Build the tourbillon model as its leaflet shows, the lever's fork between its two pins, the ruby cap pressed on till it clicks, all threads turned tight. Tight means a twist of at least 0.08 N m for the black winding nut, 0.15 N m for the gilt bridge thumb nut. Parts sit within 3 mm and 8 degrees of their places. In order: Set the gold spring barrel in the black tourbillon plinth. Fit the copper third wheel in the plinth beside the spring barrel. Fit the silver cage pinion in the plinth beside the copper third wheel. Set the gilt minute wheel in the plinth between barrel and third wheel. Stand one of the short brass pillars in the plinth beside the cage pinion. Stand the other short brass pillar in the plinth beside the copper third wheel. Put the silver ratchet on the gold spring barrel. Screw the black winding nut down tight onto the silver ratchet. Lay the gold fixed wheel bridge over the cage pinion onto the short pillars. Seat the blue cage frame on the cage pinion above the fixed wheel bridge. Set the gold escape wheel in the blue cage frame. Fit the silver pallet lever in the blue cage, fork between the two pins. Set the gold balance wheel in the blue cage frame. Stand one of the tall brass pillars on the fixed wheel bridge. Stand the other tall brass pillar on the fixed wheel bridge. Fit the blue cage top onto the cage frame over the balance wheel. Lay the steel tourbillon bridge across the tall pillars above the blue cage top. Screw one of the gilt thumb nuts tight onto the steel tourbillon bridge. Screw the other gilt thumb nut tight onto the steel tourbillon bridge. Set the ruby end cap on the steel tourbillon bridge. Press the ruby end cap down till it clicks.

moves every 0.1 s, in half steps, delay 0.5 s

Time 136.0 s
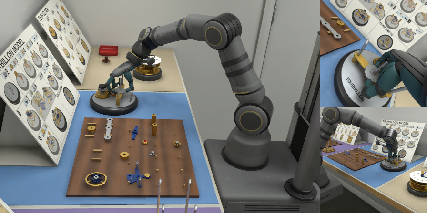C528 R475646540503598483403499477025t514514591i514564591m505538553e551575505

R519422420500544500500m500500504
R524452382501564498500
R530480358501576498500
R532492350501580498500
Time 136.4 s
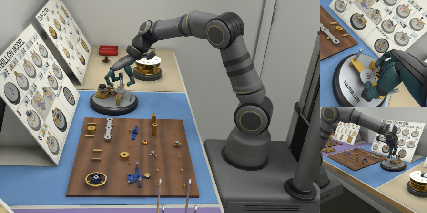C528 R475637540503599483402499478030t512510591i513568591m505536558e553573503

R531496347502580501500
R530496349502578501500
R529496346504580502500e562506444
R529498346504584502500
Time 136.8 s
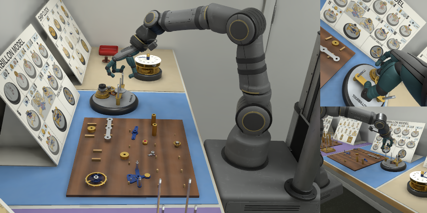C528 R479627525500599483400501507029t513511591i513568591m505536562e571567494

R531500343504588500500
R530500340503590499500
R532498337503590499500
R532498337502590501500
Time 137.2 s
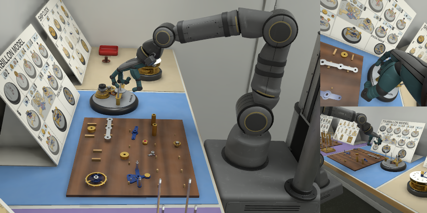C528 R484627501494599486412501547029t513511591i513568591m505536562e588566487

R532504337500590500500
R532512337500588500500
R529534346498588499500
R528564357499588497500e330580433
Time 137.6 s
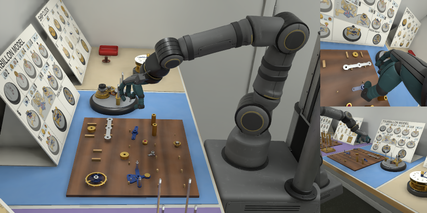C528 R489627476489599492442500582029t513511591i513568591m505536562e585566482

R523588386500582496500e378580409
R517600419502572496500e423568409
R511592452502556496500e458550429
R507574477501540498500e480530452
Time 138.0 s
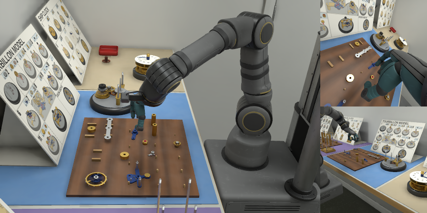C528 R493628454486599497480500598029t513511591i513568591m505536562e566567485

R503548490498524499500e492516471
R501526498
hold
R499502502500502500500
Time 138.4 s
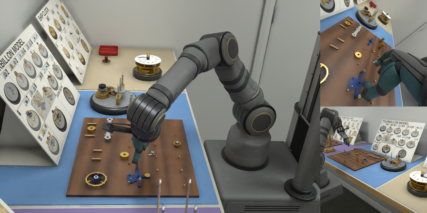C528 R497642436488599504526500596029t513511591i513568591m505536562e542581472

hold
hold
R499502502i500499500
R501510503t500503500
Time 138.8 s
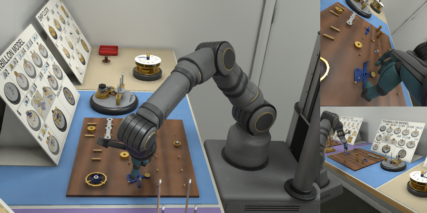C528 R497648435489599504536500593029t513511591i513568591m505536562e541583468

R500522504t500504499i500497499m500500499
R500534504i500498500m500500501e504502488
R499540502t500501500m500500501e506502483
R499536502t500503500i500497500m500500499e509502482
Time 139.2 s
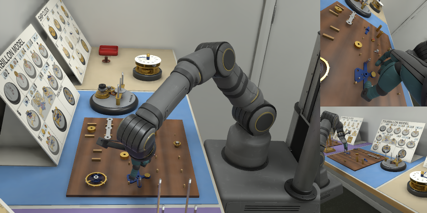C528 R497648435489599505537500593029t513511591i513568591m505536562e541583468

R499524502t500499500i500499500m500501500e507502486
Rt500501500i500497500m500500499
R499504502i500499500m500500501
Ri500498500
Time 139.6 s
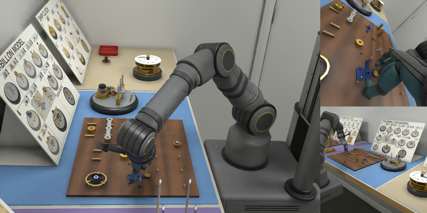C528 R497653435489599505537500593024t513514590i513566591m505536562e541583467

Ri500501500
hold
Ri500501500
Rt500499500
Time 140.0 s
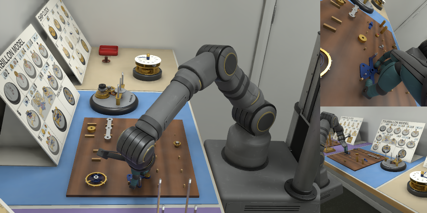C528 R497656435489599505537500593022t513515590i513563591m505536562e542584465

hold
hold
R501500503
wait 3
R499498502500498500500t501504500i500495500
R499500502
Rt501504500i501495500
Ri501495500
Rt500502500i500495500
Rt500502500i500495500
Rt501504500i500501500
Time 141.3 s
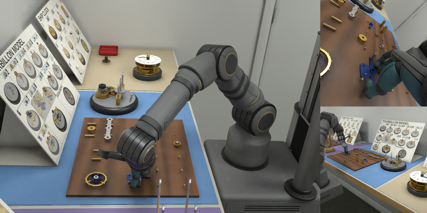C528 R498656435489599505537500593022t513515590i513563591m505536563e542584465

Rt501505500
Rt501505500
Rt500505500
hold
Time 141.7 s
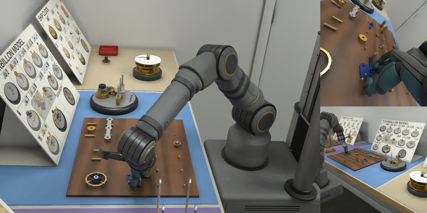C528 R498656435489599505536500593016t514519591i514557592m505536563e542584465

hold
hold
Ri500499499
hold
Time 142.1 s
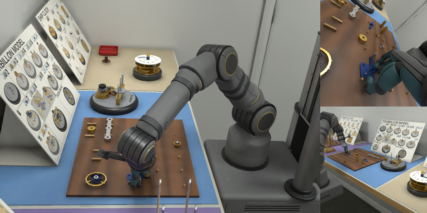C528 R498656435488599505536500593014t514522591i514560592m505536563e542584465

Rt500500499i500498499
Rt500502498i500495498m500500498
Rm500500497
Ri501495499
Rm500500497
Rm500500497
hold
Rm500500497
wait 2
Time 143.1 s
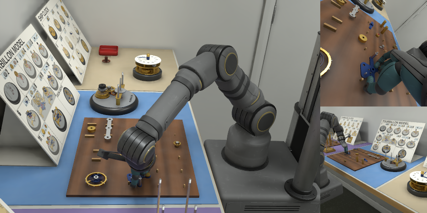C528 R498656435489599505536500593014t514522590i514560591m505537560e542584465

R499492502m500501498e510496494
R499484502e514492494
R499466502500498500500e523486494
R500450504498492499500
R499428511500478500500
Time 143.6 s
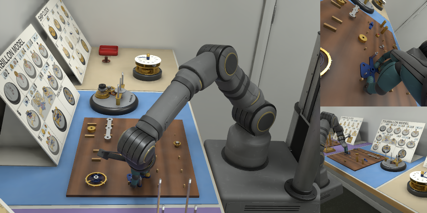C528 R498656435489599505536500593014t514521590i514559592m505537556e542584465

R497412519500460500500
R492402541500444500500
R488400568500430500500
R481412603500422500500
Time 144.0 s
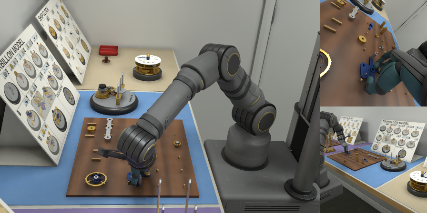C528 R497653435489599505536500593015t514521590i514559592m505538554e545582464

R476430629502416501500
R475454646502414501500
R473472654502412501500
R473486659502410501500
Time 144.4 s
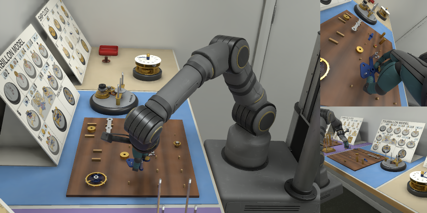C528 R497640439488599502515500599015t514521590i514559592m505538554e553575470

R472494661502410501500
R470498660500410500500
R470498660500412500500
R469498657499412502500
